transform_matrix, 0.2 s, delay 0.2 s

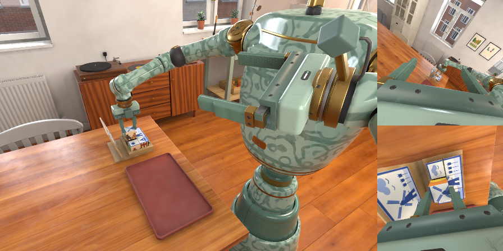R 463 -472 107, 0 -1 -100, -100 -2 0, 44. L 429 145 533, 38 -92 -7, -87 -39 30, 110. Base. Camera 638 394 649, -42 -74 -53, -87 49 0
right matrix: 0.016 -1.000 0.001 0.463 -1.000 -0.016 -0.008 -0.472 0.008 0.000 -1.000 0.107; gripper: 0.044
left matrix: 0.307 -0.872 0.383 0.429 0.055 -0.385 -0.921 0.145 0.950 0.303 -0.070 0.533; gripper: 0.110
base: 0.000 0.000 0.000

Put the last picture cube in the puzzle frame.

right matrix: 0.007 -1.000 0.001 0.462 -1.000 -0.007 -0.008 -0.472 0.008 -0.001 -1.000 0.085; gripper: 0.034
left matrix: 0.306 -0.872 0.383 0.429 0.055 -0.385 -0.921 0.145 0.950 0.303 -0.070 0.532
